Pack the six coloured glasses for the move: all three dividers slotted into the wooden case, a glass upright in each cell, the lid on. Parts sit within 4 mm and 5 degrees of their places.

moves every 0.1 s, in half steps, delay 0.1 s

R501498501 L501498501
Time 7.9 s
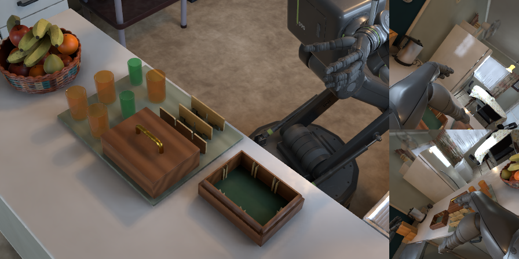C547 R501683578555519419417501444096t515488623i521606624m504606625r487607622l472604602e507738676 L568673467403511479481520596096t515512623i521394624m504394625r487393622l472396602e658724466

hold
Li501500500r500511501l500502501
Li502500500m501500500r500542494l502524507
Li502500500m502500500r502563467l506554496
Lr503551448l507561468
Lr502523457l505538455
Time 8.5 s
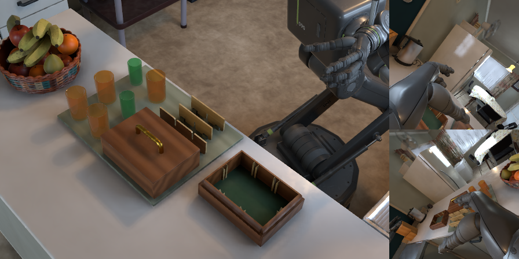C547 R501683578555519419417502444096t515488623i521606624m504606625r487607622l472604602e507738676 L568673467403511479481520596096t515512623i523395624m505394625r488438613l474424609e658724466

Ll501511465
Ll500500486
Lr500500498l500498495
Lr500500498l500499497 B503498500
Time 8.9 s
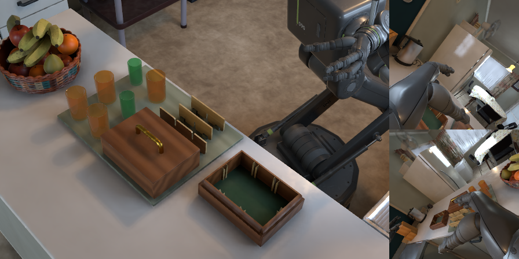C547 R501683578555519419417502444096t515488623i521606624m504606625r487607622l472604602e507738676 L568673467403511479481520596096t515512623i523394624m506394625r490461570l478462563e658724466

Lr500500498 B511491500
Lr500500498l501500499 B522482500
Ll501500499 B533474500
Lr500500498 B542467500
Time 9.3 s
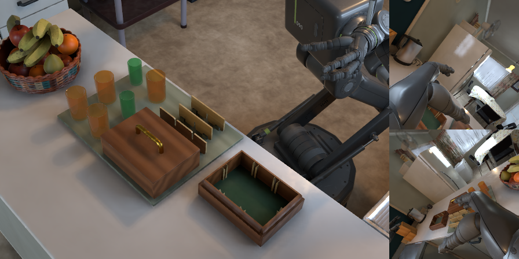C547 R498682579555520419417501444096t515488623i521606624m504606625r487607622l472604602e502738677 L565673468403511479481520596096t515512623i523394624m506394625r490461568l478461560e653723467

Lr500499499 B549462501
Lr500499499 B551460501
B551460500
B548462500
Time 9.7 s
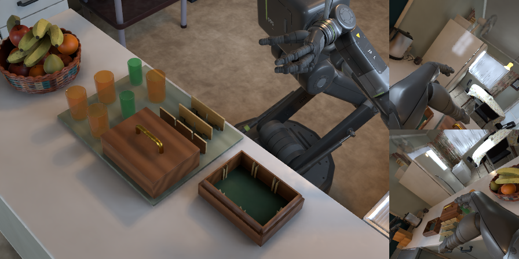C547 R472683584555519419417502444096t515488623i521606624m504606625r487607622l472604602e479738682 L540673473403511479481521596096t515512623i523394624m506394625r490460567l479461560e630723472

B543466500
B535472501
B525480500
B513490500
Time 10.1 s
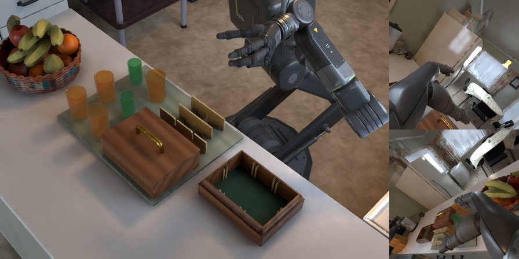C547 R449683589555519419417502444096t515488623i521606624m504606625r487607622l472604602e456738687 L516673478403511479481521596096t515512623i523394624m506394625r490460566l479461560e607724477

hold
hold
hold
hold
